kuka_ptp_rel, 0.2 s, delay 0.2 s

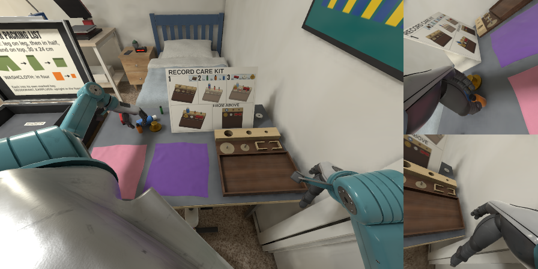R joints 42 13 -44 124 7 -112 47, 459 -79 148, 1 0 -100, 100 0 1, 96, tips 15 -12 123, 21 106 124, 4 106 125. L joints -8 47 48 78 77 -84 -62, 322 616 56, 0 0 -100, -92 39 0, 32, tips 15 -24 124, 21 -71 125, 4 -72 125. Torso joints 288. Base. Head 40 49. Camera 136 50 560, 51 43 -75, 64 -76 0

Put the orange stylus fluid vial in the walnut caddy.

L: PTP_REL {A1 0.02, A2 -0.02, A3 -0.03, A4 -0.12, A5 0.00, A6 0.05, A7 -0.11}
L: GRIP(24.1)
L: SET_thumb({thumb_x 0.0, thumb_y -0.9, thumb_z 0.7})
L: SET_index({index_x 0.0, index_y 1.6, index_z -0.5})
L: SET_middle({middle_x -0.1, middle_y 1.4, middle_z 0.1})
